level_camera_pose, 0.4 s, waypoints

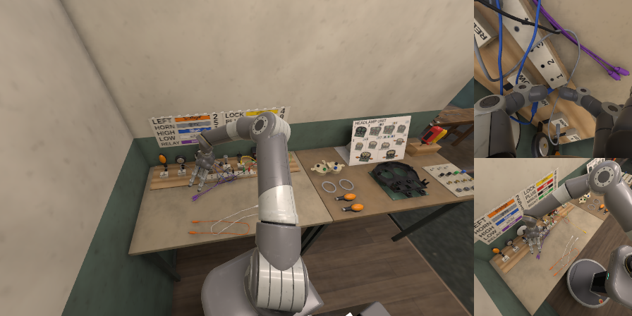R -187 818 684, -13 99 6, -40 0 -92, 16, tips 0 -21 158, 30 124 157, 0 19 161, -30 123 159. Base. Camera 888, 0 71 71, 100 0 0
R453704421487599506460500408016t500500500i500500500m500500500r500500500 B500500500

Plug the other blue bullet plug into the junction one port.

R453703421487599505460500408016r500502498
